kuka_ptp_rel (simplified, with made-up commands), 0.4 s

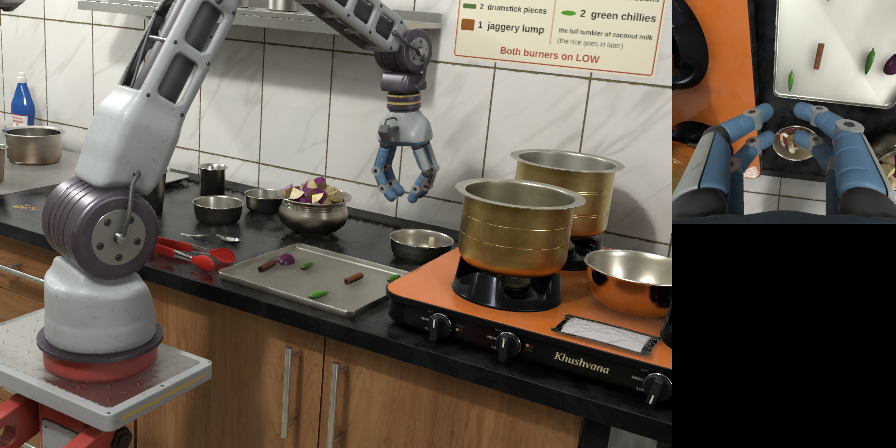R joints 20 22 95 -3 57 -113, 842 -203 171, 8 -8 -99, -8 99 -8, 22, tips 18 -19 146, 18 19 146, -18 18 146, -18 -19 146. Torso joints 336. Camera -476 -845 509, 83 49 -27, 53 -85 6

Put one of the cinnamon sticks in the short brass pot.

PTP_REL {A1 -1.27, A2 0.16, A3 11.54, A4 2.59, A5 -7.36, A6 5.44}
GRIP(21.1)
